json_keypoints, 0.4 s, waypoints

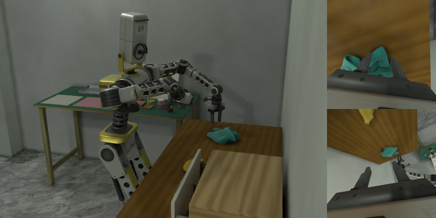R 409 -161 1110, 29 63 -72, -91 42 0, 60. L 464 394 846, 0 0 -100, 59 81 0, 54. Base. Camera 771 -1833 1679, -27 91 -32, 96 28 -2
{"right": {"points": [373.3, -236.7, 1196.0, 445.0, -177.9, 1109.8, 372.2, -144.0, 1109.9]}, "left": {"points": [463.1, 394.4, 966.4, 485.2, 424.2, 846.5, 441.9, 364.7, 846.3]}, "base": [0.0, 0.0, 0.000]}

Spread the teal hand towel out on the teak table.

{"left": {"points": [462.9, 392.4, 915.2, 484.9, 422.2, 795.3, 441.7, 362.7, 795.2]}, "base": [-0.2, 0.0, 0.000]}
